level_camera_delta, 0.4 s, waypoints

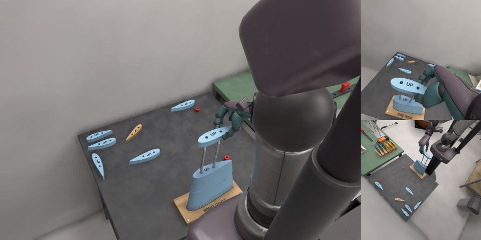R 154 647 605, -32 94 -13, -39 0 92, 22, tips 15 27 124, 23 65 126, 6 65 125, -10 43 56, -22 42 51. Base. Camera 1041, 3 71 71, 100 -4 0

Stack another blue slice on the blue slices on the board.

R501532503500500500484t501516496i499491498m500494498r500499500l501500500 B500500500
